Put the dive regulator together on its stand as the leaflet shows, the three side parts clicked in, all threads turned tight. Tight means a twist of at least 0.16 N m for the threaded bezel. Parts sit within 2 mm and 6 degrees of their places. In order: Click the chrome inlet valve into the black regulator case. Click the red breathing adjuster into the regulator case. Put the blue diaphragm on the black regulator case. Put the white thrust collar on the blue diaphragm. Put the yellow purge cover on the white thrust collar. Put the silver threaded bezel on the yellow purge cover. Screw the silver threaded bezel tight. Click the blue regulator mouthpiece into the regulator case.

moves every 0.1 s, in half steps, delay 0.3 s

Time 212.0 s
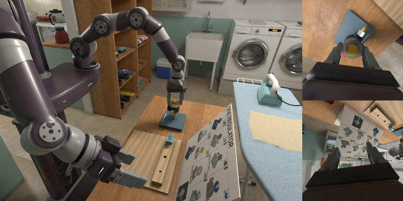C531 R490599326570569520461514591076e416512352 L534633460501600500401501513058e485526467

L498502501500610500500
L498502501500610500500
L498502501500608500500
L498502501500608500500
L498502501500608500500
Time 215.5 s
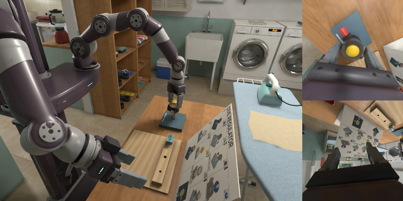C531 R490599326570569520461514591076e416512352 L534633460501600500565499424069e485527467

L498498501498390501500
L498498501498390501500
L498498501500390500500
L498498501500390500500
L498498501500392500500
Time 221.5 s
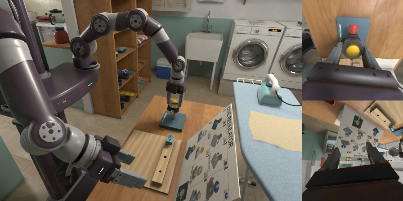C531 R490599326570569520461514591076e416512352 L534633460501600500578500438058e484527467

L498500501500580500500
L498500501499550498500
L498500501500524500500
L498500501500508500500
hold
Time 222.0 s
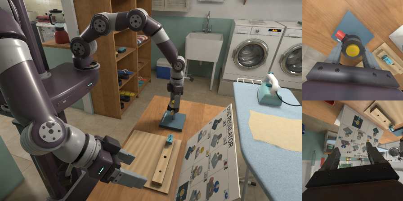C531 R490599326570569520461514591076e416512352 L534633460501600500511500401058e484527467

hold
L498500501500500500511
hold
hold
hold
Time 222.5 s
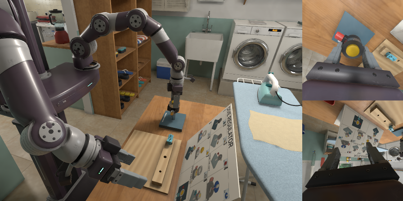C531 R490599326570569520461514591076e416512352 L534633460501600500507500400069e484527467

L498496501499476498500
L498496501499432498500
L498498501500400500500
L498500501500390500500
L498498501500390500500
L498498501500390500500
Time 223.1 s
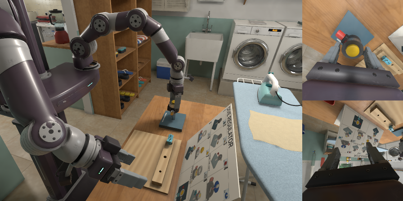C531 R490599326570569520461514591076e416512352 L534633460502600500538499408069e484527467

L498498501500390500500
L498498501498390501500
L498498501498392501500
L498500501500392500500
L498500501500390500500
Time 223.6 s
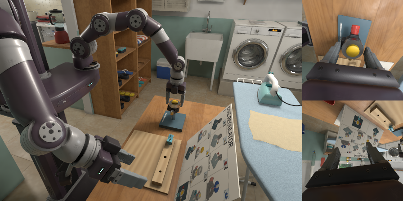C531 R490599326570569520461514591076e416512352 L534633460501600500599499485069e484527467

L498498501500390500500
L498498501500390500500
L498498501499390498500
L498498501499390498500
L498498501498390501500
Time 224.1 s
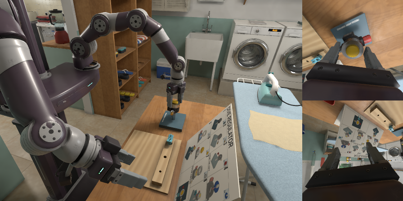C531 R490599326570569520461514591076e416512352 L534633460501600500565499576069e484528467

L498498501498390501500
L498498501500390500500
L498498501500390500500
L497498499500392500500
L498498501499392498500
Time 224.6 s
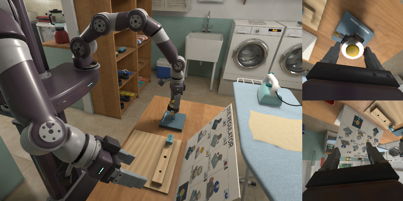C531 R490599326570569520461514591076e416512352 L534633460501600500469501595069e484527467

L498498501499390498500
L497498502500390500500
L498498501498390501500
L498498501499390498500
L498498501500390500500
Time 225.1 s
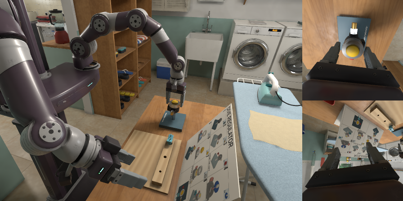C531 R490599326570569520461514591076e416512352 L534633460501600500403501524069e484527467

L498498501500390500500
L498498501499390498500
L498500501499408498500
L498498501500442500500
L498498501500470500500
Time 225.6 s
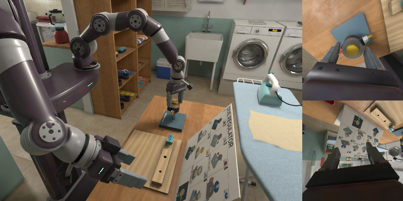C531 R490599326570569520461514591076e416512352 L534633460501600500429501429069e484527467

hold
hold
hold
L498498501500500500460
L498498501500500500460
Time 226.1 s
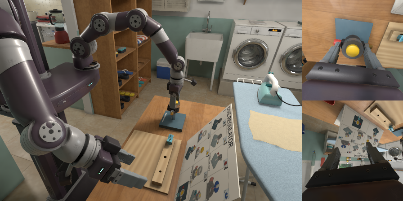C531 R490599326570569520461514591076e416512352 L534633460501600500462500408069e484527467

L498498501500500500460
L498498501500500500490
L498498501500524500490
L498498501500566500490
L498498501500596500500
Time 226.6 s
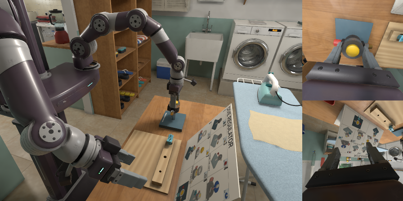C531 R490599326570569520461514591076e416512352 L534633460501600500462501408058e484527467

L498498501500606500500
L498498501500606500500
L498498501500606500500
L498498501502606499500
L498498501502606499500
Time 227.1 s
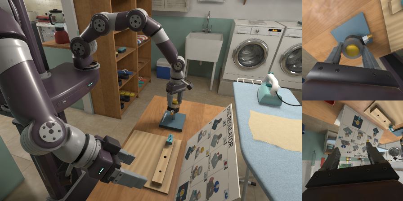C531 R490599326570569520461514591076e416512352 L534633460501600500407501464058e484527468

L498498501500606500500
L498498501500606500500
L498498501500608500500
L498498501500608500500
L498498501500606500500
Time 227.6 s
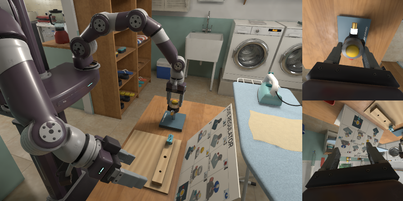C531 R490599326570569520461514591076e416512352 L534633460501600500418501558058e484528468

L498498501500606500500
L498498501500606500500
L498498501502606499500
L498498501502606499500
L498498501500606500500
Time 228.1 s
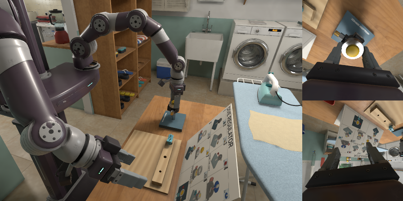C531 R490599326570569520461514591076e416512352 L534633460501600500504500600058e484528468

L498498501500606500500
L498498501502608499500
L498498501502606499500
L498498501500606500500
L498498501500592500500
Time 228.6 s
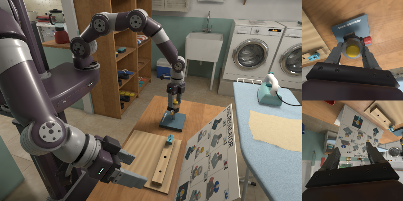C531 R490599326570569520461514591076e416512352 L534634460501600500586499552058e484528467

L498498501499566498500
L498498501499540498500
L498498501500520500500
hold
hold
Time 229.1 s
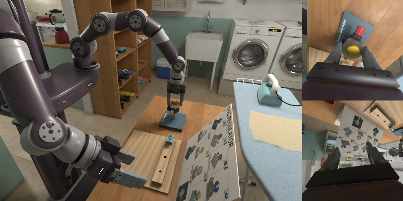C531 R490599326570569520461514591076e416512352 L534634460501600499599499486058e484528468

L498498501500504500514
hold
L498498501500502500500
hold
hold
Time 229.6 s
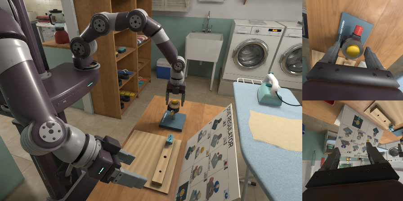C531 R490599326570569520461514591076e416512352 L534634460501600500599499483072e484528467

hold
R498496513492488510500 L498486501
R499494529482474520500 L496470505500498500500
R501504551472460531500 L484454524501490502500
R501518567462450542500 L469444545499482503500
R504530580456446543500 L459444563499478505500
R505536586451444539500 L450452575499478505500
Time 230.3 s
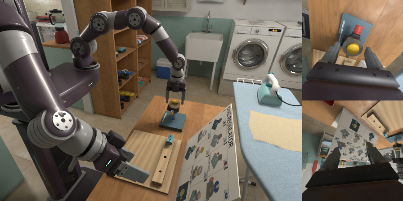C531 R491599331557580522444518581076e420509355 L533628462501600500599499486072e482523469

R509540588448440534500 L447458582499476505500
R512540589447438528500 L443462584500476507500
R513544590448436522500 L442468585500478507500
R515546589449436517500 L442472585500478507500
R519546589449434512500 L443476586500478507500
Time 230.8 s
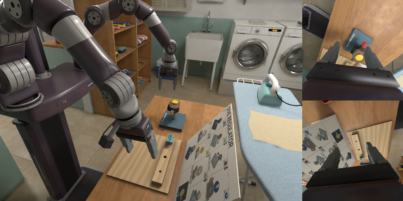C531 R493609353518598500406517531076e434508371 L521616481497600498600503507072e473510480

R523546591450432507500 L441480588500478507500
R527548591451432500500 L441488588500476507500
R527550591450432495500 L442496585501474506500
R530550592454432490500 L447510574501476506500
R534548590457432484500 L456522559500480504500
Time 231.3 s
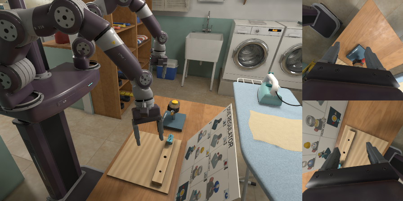C531 R500622377518592464406505465076e443519394 L506610505493600496596508527072e464504493

R535550589465432477500 L472530538500486504500
R534550587473434472500 L484528519
R530546573485442472500 L493520507501498502500
R525538557494452475500 L496510500e510506505
R518528538500466481500e480554494 Le509502504
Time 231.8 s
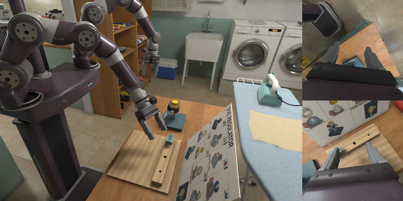C531 R510635402556570456444494418076e442539413 L498616519490599494590512541072e463507502

R511520522503478486500
R506514506 L496500498
R503508498
hold
hold
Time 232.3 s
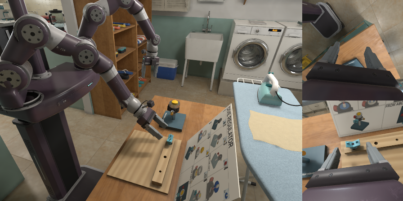C531 R515643413576560473468499405076e438551413 L497618519490599494590512542072e464507502

hold
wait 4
R498498497
R496498493 L498496497
hold
hold
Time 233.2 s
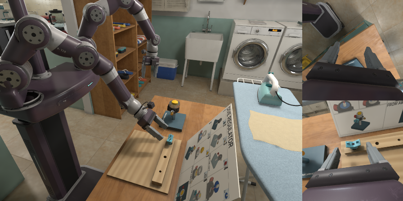C531 R516644412576560473468499405076e438552413 L497618519490599494590512542072e464507502

hold
R519514493501498497492
R539530488502498496500
R541532487
R531522490
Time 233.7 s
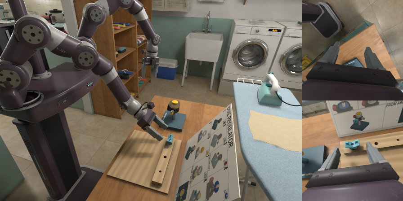C531 R516644412576559474468499405076e439553412 L497618519490599494590512542072e464507502

R519512493
R509506495
R503500498
R501500497
hold
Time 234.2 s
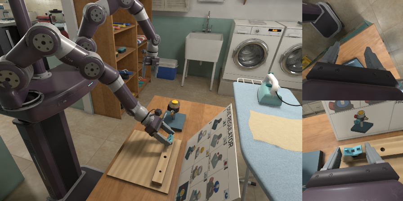C531 R525651409577559474468500405068e443561410 L498618519490599494590512542072e464507502

hold
hold
R497498499502500499460
R497498499502500499460
R497498499500500500460
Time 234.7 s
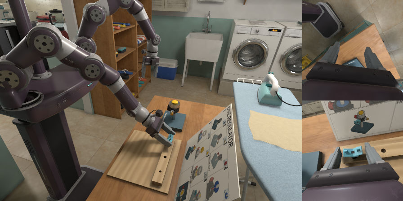C531 R525651409577559475468500405068e443562410 L498618519490599494590512542072e464507502

R497496499500500500490 L497498499
R497498499500500500490
R499498498500500500490
hold
hold
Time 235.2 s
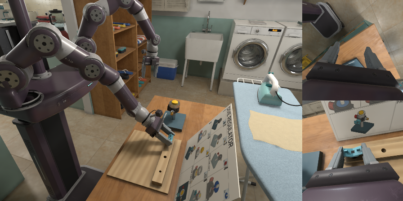C531 R525651409577559475468501405050e443562410 L497618519490599494590512542072e464507502

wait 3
R497492499
R497486499
R497480499
R496474498
R499464498
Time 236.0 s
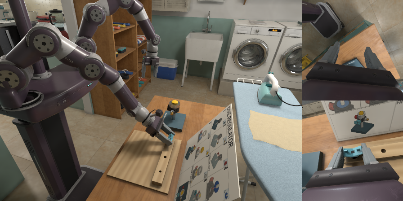C531 R525650409577559475469501405050e443560410 L498618519490599494590512542072e464507502

R497456499503502498500
R495446508521516496500
R493442519540534497500
R489448532556546496500
R487456543565552495500
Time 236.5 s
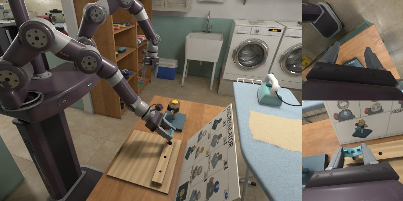C531 R525640409577559476465508407050e441552409 L498618519490599494590512542072e464507502

R486462551570556495500
R485466556571556494500
R483472560570556495500
R482474563570558495500
R482478567567560494500
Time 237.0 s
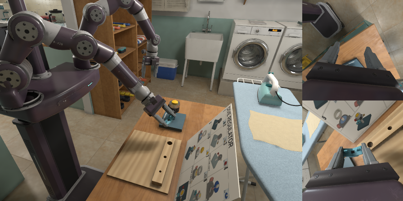C531 R522629421570569479432554451050e438541413 L498618519490599494590512542072e464507502

R482480567564560494500
R482484567564562494500
R482484567563562492500
R481490565559564492500
R481492565557566493500
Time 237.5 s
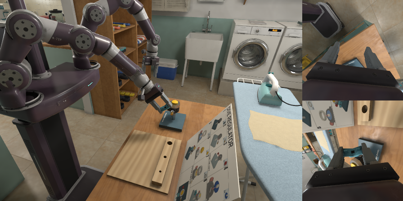C531 R518624438565575485431566530050e434538419 L497618519490599494590512542072e464507502

R482498563556568492500
R483502560553568491500
R483508557551568492500
R483514553550570493500
R484520543545564494500e506532534
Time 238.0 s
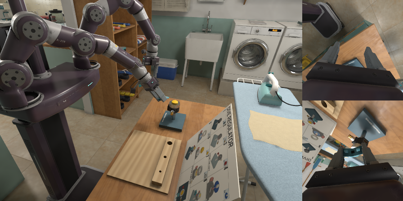C531 R515623456562577485476537590050e432545427 L497618519490599494590512542072e464507502

R488526533537556496500e512522530
R492526521527538498500e512518523
R494524509515522498500
R495516503507510500500
R496510500
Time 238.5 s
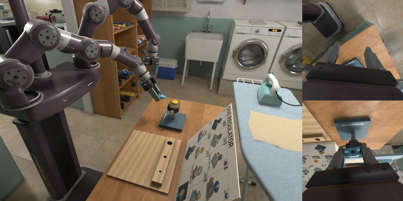C531 R512629467557580481529502596050e434553435 L497618519490599494590512542072e464507502

Re505500504 Le501504502
R499500498
hold
hold
hold
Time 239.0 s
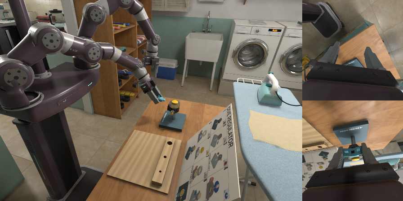C531 R512632467556581481533499594050e435554436 L497618519490599494590512542072e464507502

R501516497
R504534495
R508542493
R509538492e511528503
R508524493e512514504
R506510494e509504504
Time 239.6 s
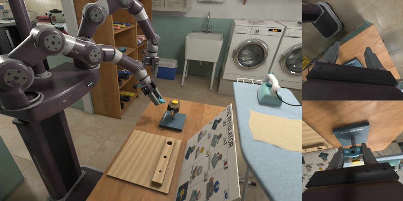C531 R513637467555581481533499594050e436559437 L497618519490599494590512542072e464507502

R504502495
R504500495
R505498497
R505496497
R507496496
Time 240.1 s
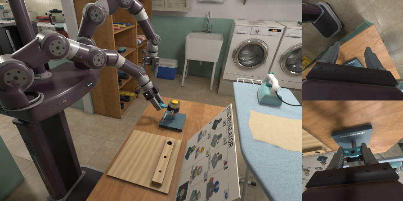C531 R515642466556581481533499594050e438561437 L497618519490599494590512542072e464507502

R506498494
R504498495
hold
R502498496499500498500
hold
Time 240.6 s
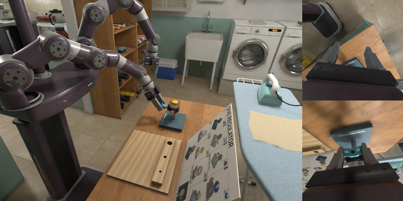C531 R517642465556581481533499594050e439562436 L497618519490599494590512542072e464507502

hold
R507500496
R510500494
R510502494
R512502493
